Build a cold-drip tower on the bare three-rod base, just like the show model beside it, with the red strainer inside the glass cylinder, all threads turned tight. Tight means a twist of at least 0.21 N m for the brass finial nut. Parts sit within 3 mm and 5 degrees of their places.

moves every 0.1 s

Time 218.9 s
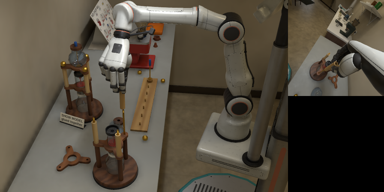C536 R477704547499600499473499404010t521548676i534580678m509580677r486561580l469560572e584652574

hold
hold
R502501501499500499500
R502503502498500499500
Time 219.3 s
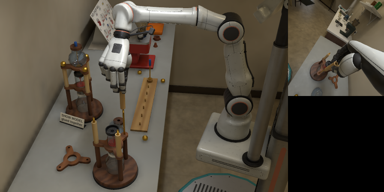C536 R478704547500600498473498404010t521548676i534580678m509580677r486561580l469560572e583653574

R501504502498500499500
R501504502
R501505501
R502505501
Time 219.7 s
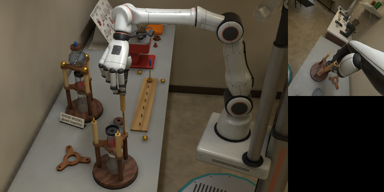C536 R477707548501600497473497404010t521548676i534580678m509580677r486561580l469560572e583653574

R502505500
R502503500
hold
R501499501i498490496m500496499
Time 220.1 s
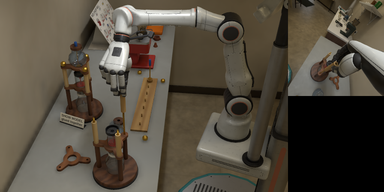C536 R478708547501600497473497404010t521548676i534580678m509580677r486561580l469560572e583653574

hold
hold
R501505501
R501514501
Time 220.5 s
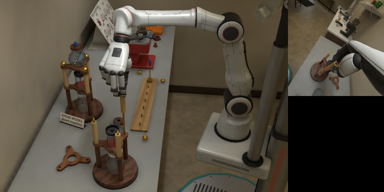C536 R477710548501600497473497404010t520548676i534580678m509580678r486561580l469560572e583653574

R501527501
R501537501
R502543500499500500500
R502545500
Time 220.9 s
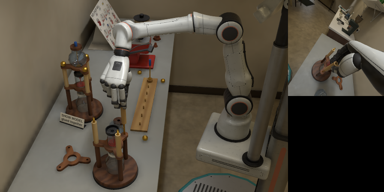C536 R477727547502600496473497404010t520548676i534580678m509580678r486561580l469560572e582653574

R502539501
R501530501
R501521501
R501514501
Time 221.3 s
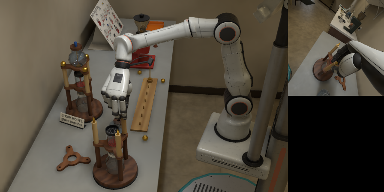C536 R477739548502600496473497404010t520548676i534580678m509580678r486561580l469560572e580653574

R502508501
hold
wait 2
Rt502509498i499494498m500497499
Rt500502500i500499500m500499500
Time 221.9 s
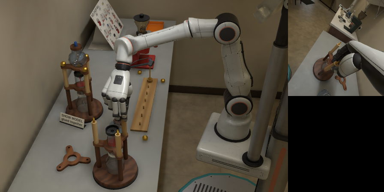C536 R477741548501600496473497404011t520548676i534580678m509580678r486561580l469560572e580653574

R501498500t500499500i500501500m500501500
Rt500499500i500501500m500502500
Rt500498500i499502500m500502500
R501499501t500498500i500502500m500503500
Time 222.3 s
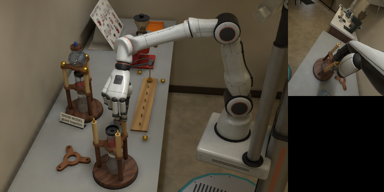C536 R477741547501600496473497404016t520546676i534582678m509583678r486561580l469560572e580653574

Rt501493500i500510500m500510500r500499502l500499502
Rt501493500i500511500m500510500r501496505l501496504
Rt501496500i500508500r500497509l500498506
Rr500499506l502497506
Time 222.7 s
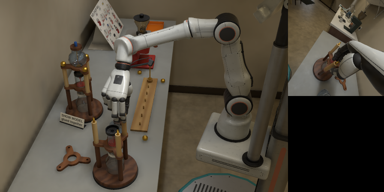C536 R477741548501600496473497404033t521539676i534593678m509593678r486557587l469557578e580653574

R501498501t500501500r500500504l501499507
R501492500r500500503l501499506
R501485500r500500503l500500503
R501477501r500500503l500500502
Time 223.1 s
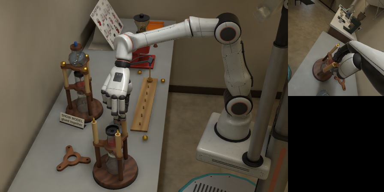C536 R477736547501600496473497404032t521540676i534593678m509593678r486557591l470555584e581653574

R501473501r500500503
R501475501
R502482501500500500500
hold
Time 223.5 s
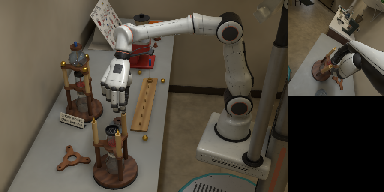C536 R477727548501600496473497404032t521540676i534593678m509593678r486557594l469555585e582653574

R501497500
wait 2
R501499501
Rt500494502i499508502m499495496
Rt500477504i497526504m498478479
